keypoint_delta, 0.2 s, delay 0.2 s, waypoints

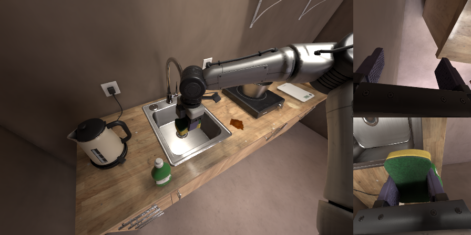R 45 361 303, -1 100 0, 50 0 -87, 47. L -562 393 -11, 0 100 0, 88 0 47, 94. Base. Camera 1524, 0 74 67, 100 0 0

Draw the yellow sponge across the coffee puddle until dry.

R571533561503500497499500505 L500500500 B499500500
